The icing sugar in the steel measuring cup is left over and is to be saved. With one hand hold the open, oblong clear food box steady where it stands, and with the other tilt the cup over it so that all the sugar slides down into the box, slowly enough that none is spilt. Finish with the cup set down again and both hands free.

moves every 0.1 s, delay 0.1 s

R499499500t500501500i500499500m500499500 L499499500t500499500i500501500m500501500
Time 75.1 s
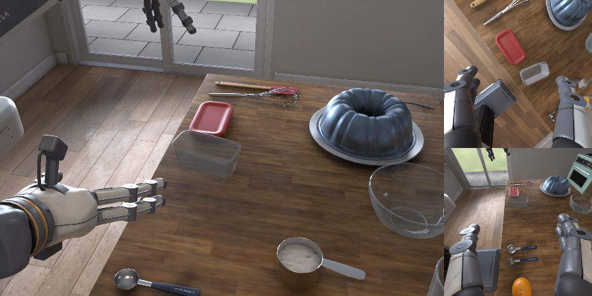C536 R462594360523545586597497475126t500425646i512574647m488574647e425572318 L472595500534594498562477425126t500575645i512426647m488426647e431549491

R501501500500501500500t500509500i500491500m500491500 L499501499500501499500t500491500i500509500m500509500
R504505501500503500500t500508502i500497501m500497501 L500504498500503499500t500488500i500512500m500512500
R510512503500506500500t500514504i500490503m500490503 L501509496501507497500t500489500i500511500m500511500
R516520505501509500500t500502499i500497499m500497499 L502515494502511495500t500492500i500511500m500511500
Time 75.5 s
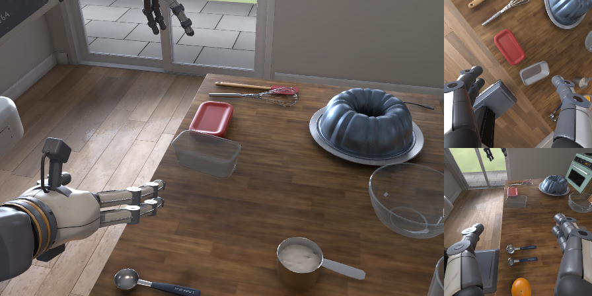C536 R463595360526544586596497473119t500433647i512569647m488569647e425573318 L472597500534594498560476424112t500565646i512436647m488436647e431550491

R522528506501512499500i500498499m500498499 L503521492502515494500t500493500i500511500m500511500
R526535507501515499500i500501498m500501498 L504524491502517493500t500494500i500511500m500511500
R528538507501517500500t500501499i500498499m500498499 L504526490502518492500t500494500i500511500m500511500
R529538507501517500500t500507502i500494501m500494501 L504526489502518492500t500494500i500511500m500511500
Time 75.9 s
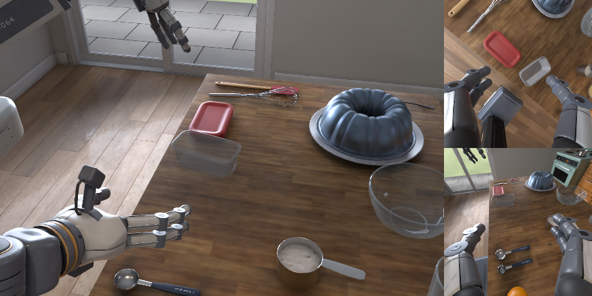C536 R474608363540543581590498456114t500434646i512565647m488565647e426583322 L474606496542591492540474412091t500557646i512448647m488448647e428558490

R529538507500517499500t500521502i500484502m500484502 L504526489502518492500t500493500i500511500m500511500
R528539507500517499500t500504501i500497501m500497501 L505525490502518492500t500492500i500511500m500511500
R528539507501517500500t500509501i500493501m500493501 L504525490502518492500t500491500i500512500m500512500
R529538507501517500500t500489498i500508498m500508498 L504525490502518493500t500491500i500512500m500512500
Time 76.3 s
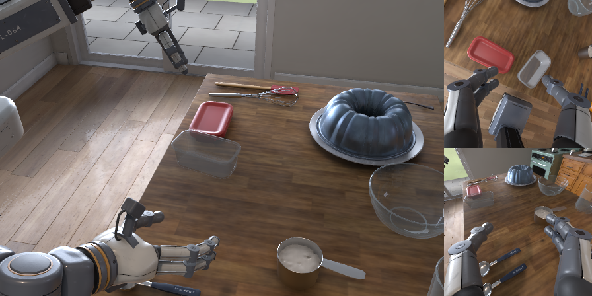C536 R486624365558542570578498437092t500446648i512555648m488555648e426596330 L477617492548586483513474404071t500549646i512461647m488461647e426570490

R530537508501517499500 L504526490502518493500t500491500i500511500m500511500
R531537509500517499500 L505526490502518492500t500491500i500506500m500506500
R532536510500518500500i500503499m500503499 L505526490502518492500t500489500i500504500m500504500
R533534511501518500500 L505525490502517492500t500488500
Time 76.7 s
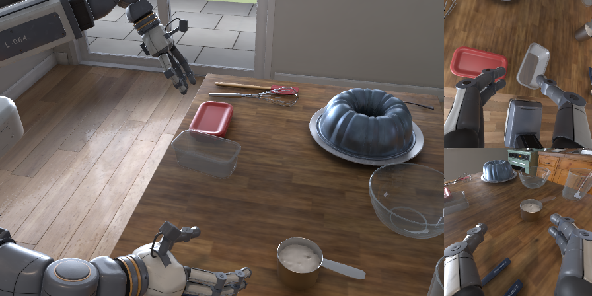C536 R499640368573540555561499421107t500438646i512562647m488562647e430610339 L479628487551581473485477404049t500538646i512472647m488472647e426581492

R532529511501516499500 L504524491502517493500t500496499i500505499m500505499
R530524511500514499500 L504522491502516493500t500488496i500511497m500511497
R524517509500511500500 L503517493502513495500t500495499i500503499m500503499
R517510507500508500500 L502511495501508497500t500498501i500497501m500497501
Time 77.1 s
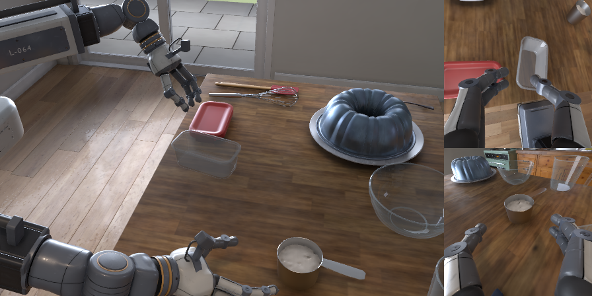C536 R513651373583539539543500410108t500437646i512562647m488562647e436621350 L481638483551577463461482410030t500526644i512479645m488479645e427591493

R509504503 L500506497501505498500t500502502
R503500502500502499500 Lt500502501i500496501m500496501
hold
hold
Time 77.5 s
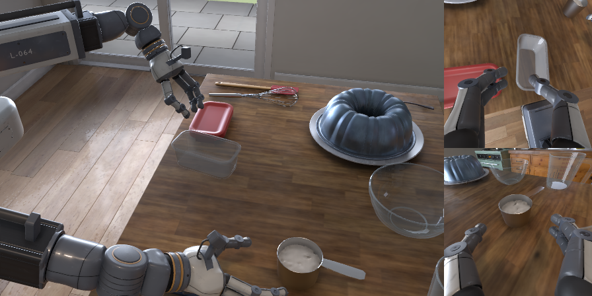C536 R516654374585539535538500407108t500437646i512562647m488562647e439623354 L481641482551577460455484412035t500527646i512475647m488475647e428594494

hold
hold
L499498500
R498497499 L499497500
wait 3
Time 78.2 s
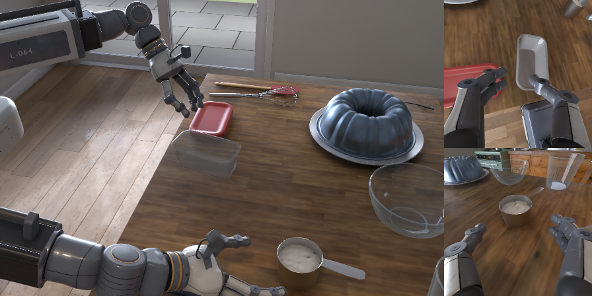C536 R516653374585539535538499407108t500437646i512562647m488562647e439623354 L481641482551577460456484412036t500527646i512474647m488474647e428594494

R505501503t500506500i500495500m500495500
R512504507
R522508512501499501500i500495500m500495500 L499499499
R529511515i500495500m500495500
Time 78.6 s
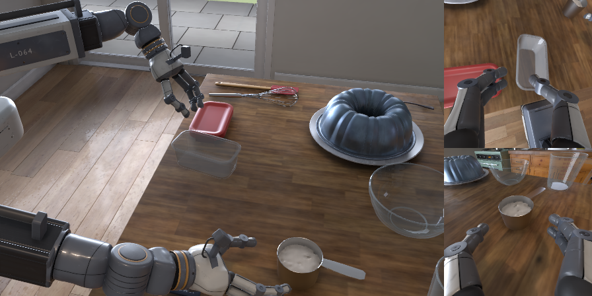C536 R519654376585539535538500408099t500442646i512558646m488558646e441624355 L481641482551577460456484412036t500527646i512474647m488474647e428594494

R533513515i500495500m500495500
R531513514t500501500i500495500m500495500
R523509511t500502500i500494500m500494500
R514506507t500503500i500494500m500494500
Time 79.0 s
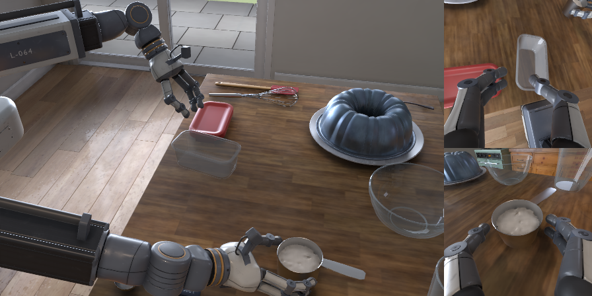C536 R532660382585539536539501408092t500443646i512553646m488553646e454629360 L481641482551577461456484412036t500527646i512474647m488474647e428594494

R506502502t500504500i500494500m500494500
Rt500504500i500494500m500494500
Rt500504500i500495500m500495500
Rt500504500i500495500m500495500
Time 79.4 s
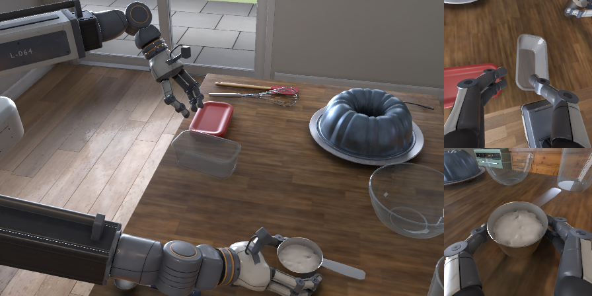C536 R535661383585539536539501408081t500447646i512546646m488546646e459631361 L481641482551577460456484412036t500527646i512474647m488474647e428594494

Rt500504500i500499500m500495500
Rt500504500m500495500
Rt500505500i500501500m500499500
Rt500502500i500498500m500498500
Rt500508500i500493500m500493500
Rt500514499i500488499m500488499
Rt500516499i500487499m500486499
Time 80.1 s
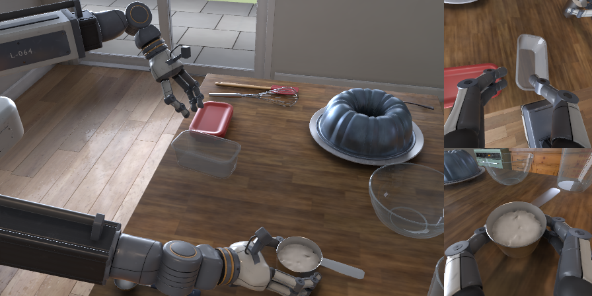C536 R535661383585539536539501408074t500452646i512543646m488542646e459631361 L481641482551577460456484412036t500527646i512474647m488474647e428594494

Rt500517498i500487499m500485498
Ri500486499
hold
Rt500517499
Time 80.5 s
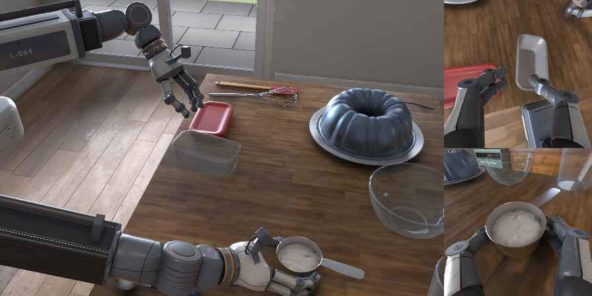C536 R535661383585539536539501408071t500453645i512542646m488541646e459631361 L481641482551577460456484412036t500527646i512474647m488474647e428594494

hold
hold
hold
hold
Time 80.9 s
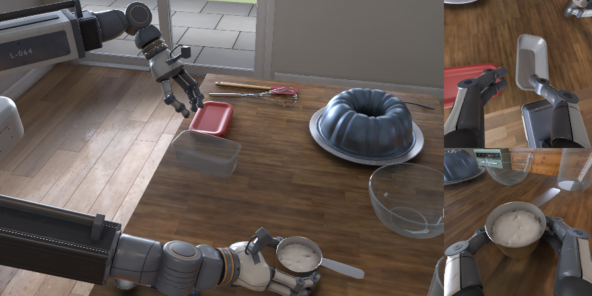C536 R535661383585539536539501408071t500453645i512542646m488541646e459631361 L481641482551577460456484412036t500527646i512474647m488474647e428594494

R498496500 L500499500499500500500
R498492501 L501499501497499501500
R496483506 L501500501496499501500
R494474513500499500500 L500500500497500501500
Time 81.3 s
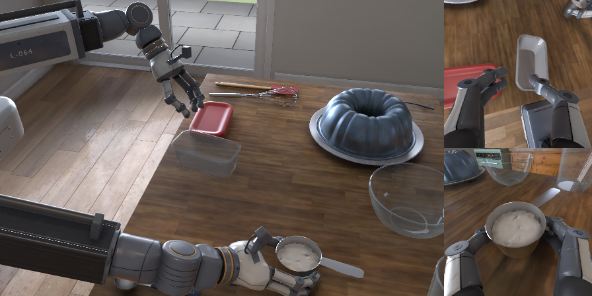C536 R535660383585539536539501408071t500453646i512542646m488541646e458630361 L482641482550576459456482412036t500527646i512474647m488474647e429594495

R489469525500494500500
R485471534500489500500 L499499500
R484476535500485500500
R485482534500483500500
